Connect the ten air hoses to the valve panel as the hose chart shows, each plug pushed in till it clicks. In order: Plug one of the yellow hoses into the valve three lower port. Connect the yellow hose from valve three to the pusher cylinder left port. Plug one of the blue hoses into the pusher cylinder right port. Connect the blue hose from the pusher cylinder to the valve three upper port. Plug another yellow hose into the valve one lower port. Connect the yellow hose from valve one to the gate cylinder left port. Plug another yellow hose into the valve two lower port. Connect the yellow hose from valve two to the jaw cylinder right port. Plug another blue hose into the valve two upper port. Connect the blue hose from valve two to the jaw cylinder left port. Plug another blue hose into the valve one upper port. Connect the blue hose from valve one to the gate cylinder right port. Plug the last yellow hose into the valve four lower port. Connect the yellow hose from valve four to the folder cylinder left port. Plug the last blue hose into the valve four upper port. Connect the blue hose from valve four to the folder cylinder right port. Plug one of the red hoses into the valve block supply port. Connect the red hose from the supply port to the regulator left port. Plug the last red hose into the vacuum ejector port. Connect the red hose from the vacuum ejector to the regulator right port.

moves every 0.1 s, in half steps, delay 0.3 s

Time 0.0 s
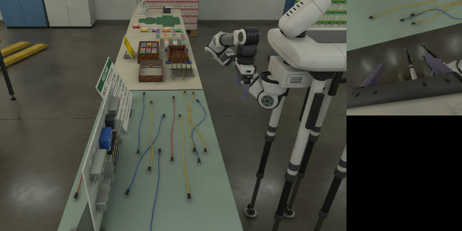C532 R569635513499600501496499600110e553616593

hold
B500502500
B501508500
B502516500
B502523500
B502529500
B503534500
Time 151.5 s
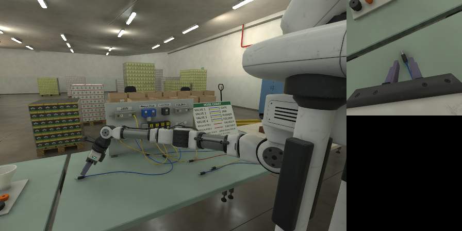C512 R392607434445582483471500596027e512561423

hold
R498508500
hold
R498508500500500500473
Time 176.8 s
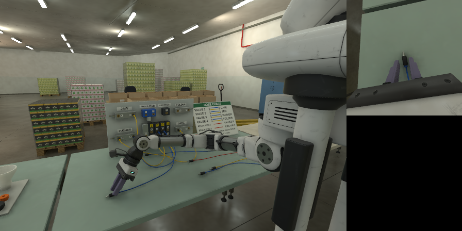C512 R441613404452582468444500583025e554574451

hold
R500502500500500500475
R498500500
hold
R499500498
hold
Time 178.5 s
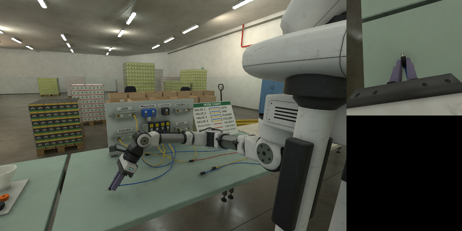C512 R441598404447582477461500592012e554566453

R499416522500536500500e490440500
R495430536500536500500e494446499
R490442547500536500500
R485454558500536500500
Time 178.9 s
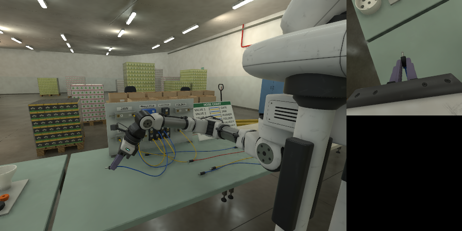C512 R442579406443582491484500599012e552552454

R484464564502536500500
R483470568502536500500
R482470570500536500500e493468494
R484470570500536500500
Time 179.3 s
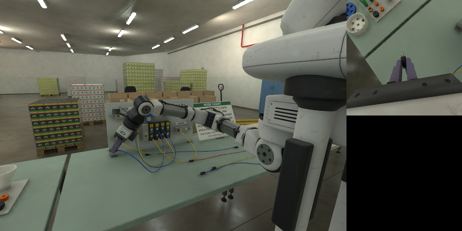C512 R439566419443581508515500599012e550543453

R484472570502536499500
R482472570502536499500
R482470570502536500500
R484472570502536500500e481472485
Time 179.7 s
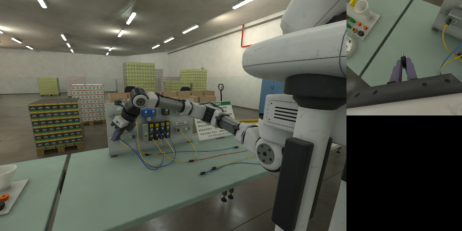C512 R436560432446581522538501593012e548537451

R484472570502536500500e476466480
R485470568500536500500
R485470568500536500500
R485472568502536500500
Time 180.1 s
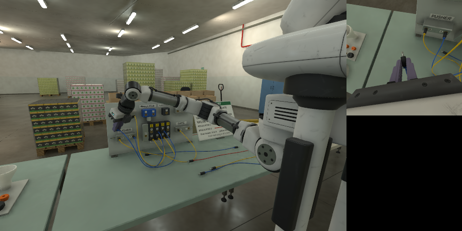C512 R432552450455581537564500577012e542531448

R487476569502536500500
R491488570502530500500
R493500568502524500500e472492479
R486510563502514500500
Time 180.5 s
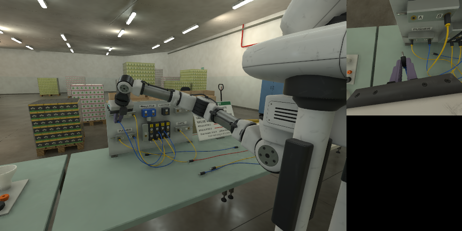C512 R430547463466582546581500559012e534527441

R479510550
R484510529
hold
hold
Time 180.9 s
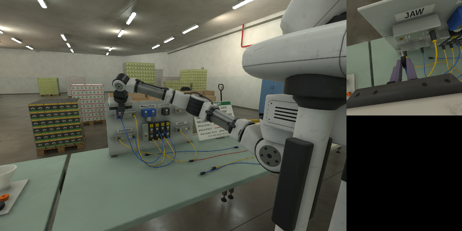C512 R427547477473581551589500546012e528527436

hold
R498500501
R496500509
R494498517502498499500
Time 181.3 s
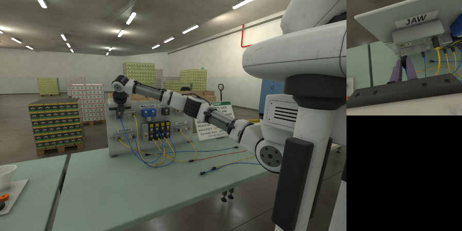C512 R426547480472581552589500546012e527527436

R488498522
R486500521
R492500515
hold
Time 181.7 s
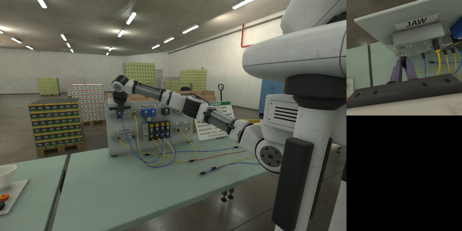C512 R425547482473581552588499547012e525528434

hold
R501500502501500502500
R505500495
R505502495
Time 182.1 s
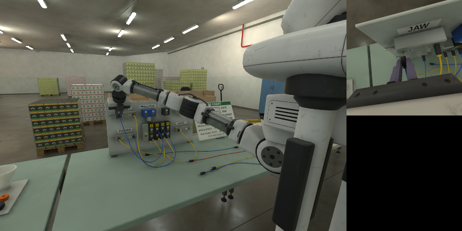C512 R424547483473582551588499547012e523527432

R502500499
R498500508
R492500515
hold
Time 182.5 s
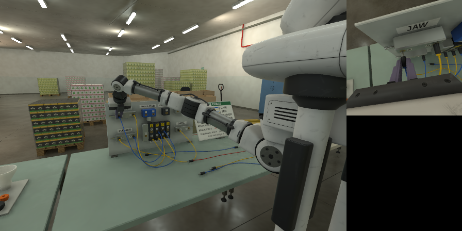C512 R425547483472581552588500547012e525528434

hold
R497498503
hold
R497498505
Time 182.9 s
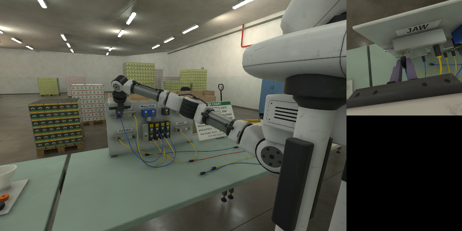C512 R424548485473582551588500547012e523528432

R491498512
R487500519
R487500519
R486502523507498504500
R486502523509498504500
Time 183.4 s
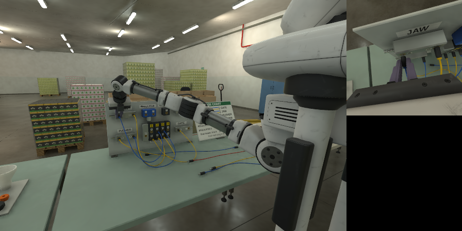C512 R423548486474582551588499547012e520528430

R486502521509498506500
hold
hold
R494502509503498505500
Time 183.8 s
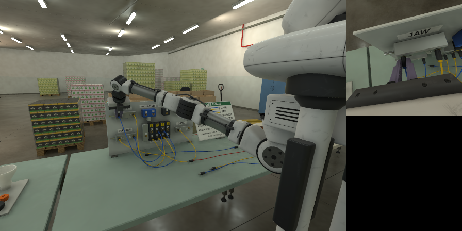C512 R423548487474581552588499547012e519528428

R500502498501498502500
R501502496
R501502496500500500500
hold
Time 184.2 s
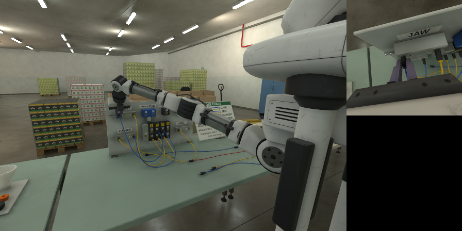C512 R423548487473581552588499547012e521528430

hold
R500500500500500500500
hold
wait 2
R500500498500500500512
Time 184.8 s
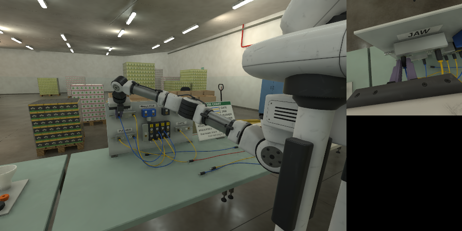C512 R423548487472580553588499547012e521528431

hold
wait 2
R503492495
R513474481498498500500
R530460462498494500500
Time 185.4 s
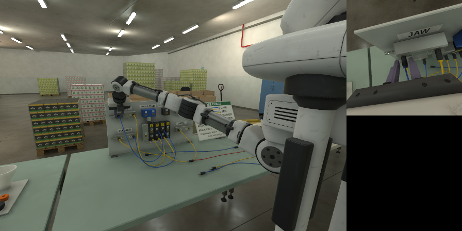C512 R423548487472580553588499547024e522528431

R552458449498488500500
R570466441498480501500e594490569
R583482440498474501500e608498570
R593500443498468500500e612512565
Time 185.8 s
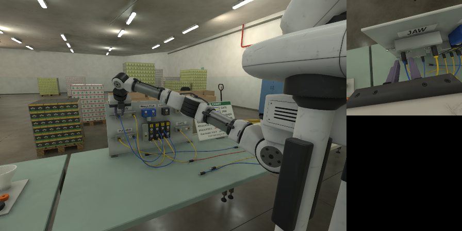C512 R427542481471581551586499550024e530526438

R597518452498466500500e615526558
R597528458498464500500
R598536465496462499500
R597542469496462499500
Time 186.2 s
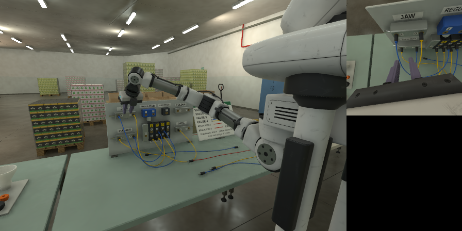C512 R446539468460580544574500567024e555528452

R596546472499462498500
R595546474499462498500e606562512
R595548474498460500500e611568503
R597548475498460500500
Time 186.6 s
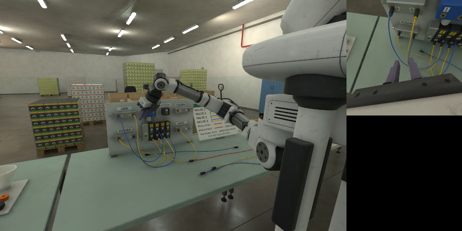C512 R467548460450581532553500585024e579540460

R597548475498462500500
R597548475498462500500
R598548473498462500500
R598548473499460498500e591570459
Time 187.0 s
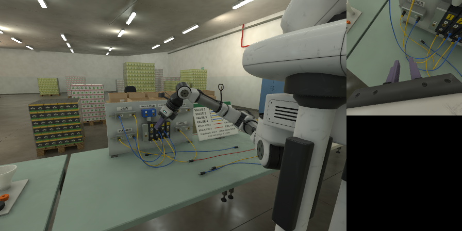C512 R488558455444581516527499596024e602556458

R595550474499460498500e582566453
R595550476498462500500e576570445
R594554478498462500500
R589564483500464498500
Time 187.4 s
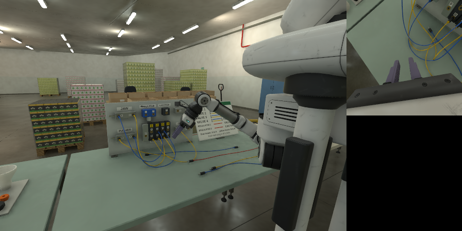C512 R512570449442582498495499600024e622572449

R579576491500468498500
R565586502498472500500
R553594511498476500500e526560436
R542592515500480498500e520546445
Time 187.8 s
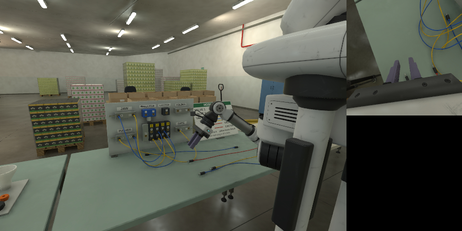C512 R529582445445582485472499596024e635588435

R532578514500486498500e511536457
R520556511500490498500
R511528505
hold
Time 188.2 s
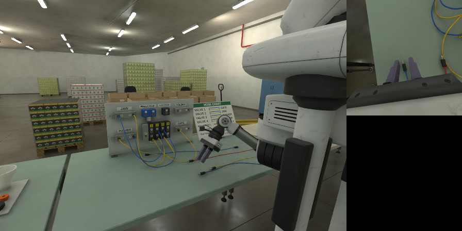C512 R540602448448582475456500590024e639600422

R500500500500500500500
hold
hold
R502512490
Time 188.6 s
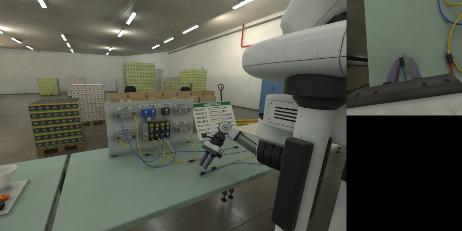C512 R542607449449582473453500588024e639601421

R504526483500498500500
R500532485
R496532493
R497520497
hold
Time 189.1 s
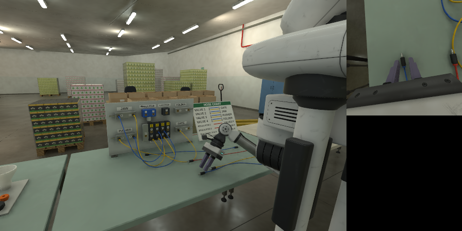C512 R543611446449582473453500588024e639604417

hold
R500500500
R500502500
R500506500
R500508500
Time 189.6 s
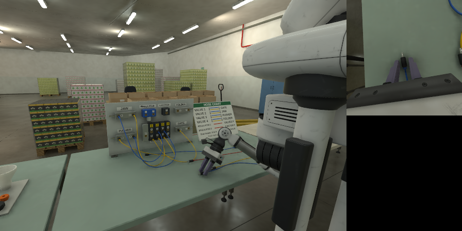C512 R542615446450582473453500588024e639606416

R500500502
hold
hold
hold
hold
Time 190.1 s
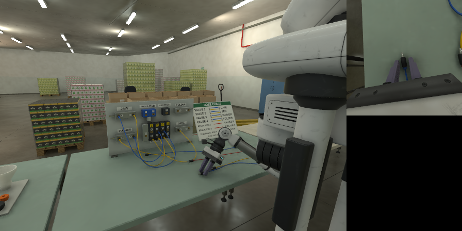C512 R542615446449582473453500588024e639606416

hold
R498500500500500500475
hold
R498500500
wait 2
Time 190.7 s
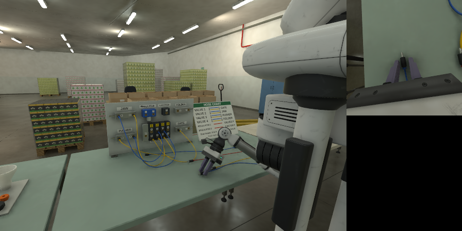C512 R542615446450582473453500588024e639606416

hold
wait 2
R496476499500508500500
R494450499500518500500
R493426496500528500500
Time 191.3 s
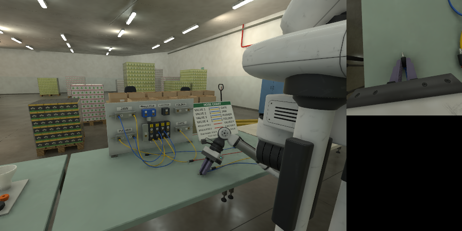C512 R542615446450582473453500588012e639606416

R488412497500534500500
R486408499500536500500e507454539
R485410500500538502500e506444541
R479420509500538502500
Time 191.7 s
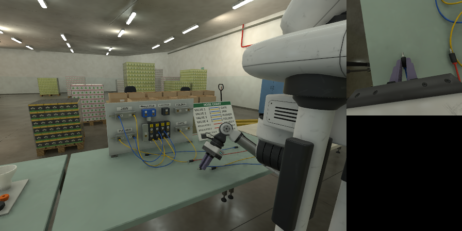C512 R540600445446582483471500596012e639601421

R468434521500538502500
R454454534498538501500
R445468546500538500500
R438480557500538500500e460452554
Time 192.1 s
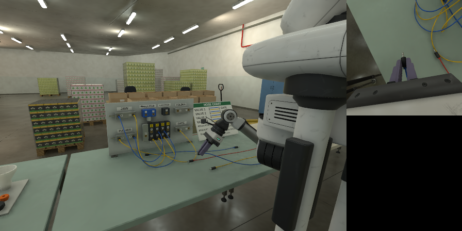C512 R536584447443582497495500600012e639588431

R434488560500538500500
R431492561502538500500
R431492563502538500500
R433490563502538500500
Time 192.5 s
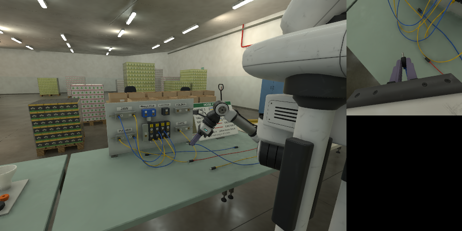C512 R523577457444582513524501597012e629578443

R433492563502536500500e433460539
R433492563502538500500e427456535
R433492563502538500500e424462531
R433492563500538500500e415464526
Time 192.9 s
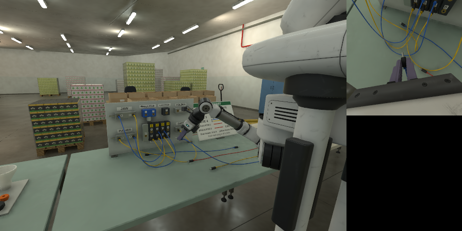C512 R508574471450582529550500587012e614570453

R433494563500538500500e412466521
R431494563502538499500e407466516
R429498561502536499500e407468510
R424514555502530499500e406476503
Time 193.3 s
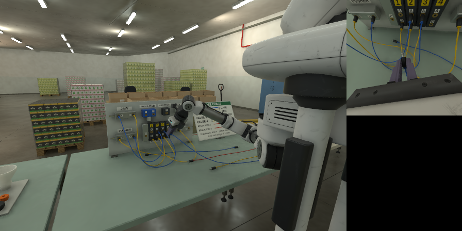C512 R493572485460582541572501569012e596562459

R426530549502522500500e414494497
R446540544e441504496
R470542538
R488528524
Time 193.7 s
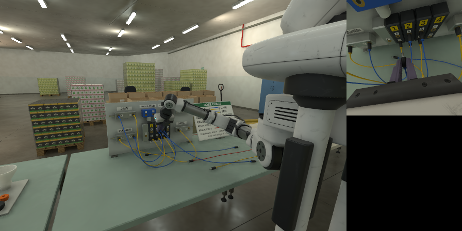C512 R477573497471582550587500549012e576557460

R498512508500500498500
hold
hold
hold
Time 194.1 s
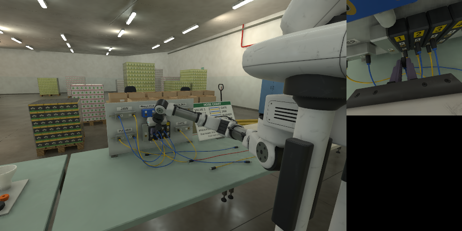C512 R471579504473581552588500547012e572558459

hold
R500502500
hold
hold
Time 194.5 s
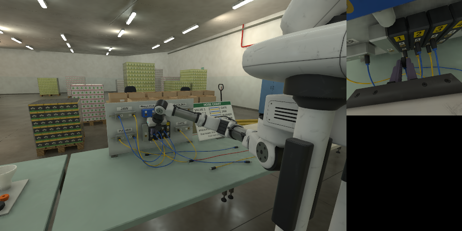C512 R471579503473581552588500547012e572558459

hold
R499502512
R495502521501500502500
R490500524
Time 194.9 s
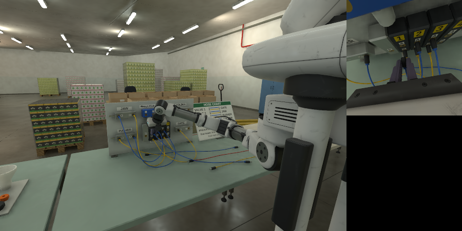C512 R471580503473581552588500547012e572558459

R490500522
R494500515
hold
hold
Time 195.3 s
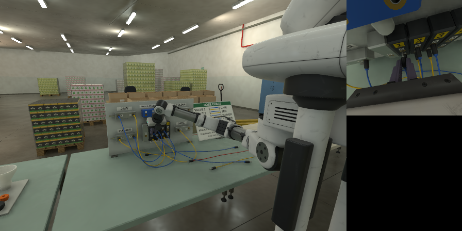C512 R469580508472581552588500547012e570558459

hold
R494500509
R489502518502502500500
R486502521504502501500
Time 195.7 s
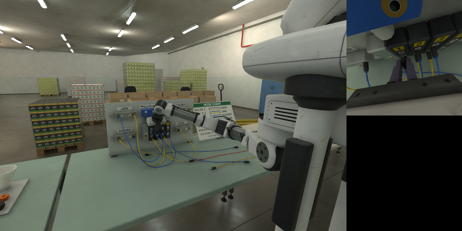C512 R469580509472581552589500547012e570558459

R487502519505500503500
R486502521507500506500
R489502518
R489502518507500504500
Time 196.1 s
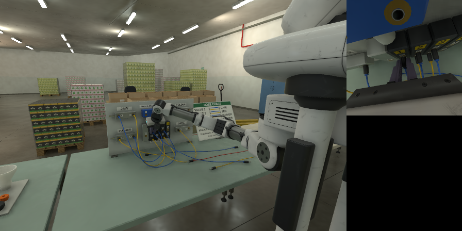C512 R468580511473581553589500545012e568558458

hold
hold
R496502507503498503500
R501500496500498502500
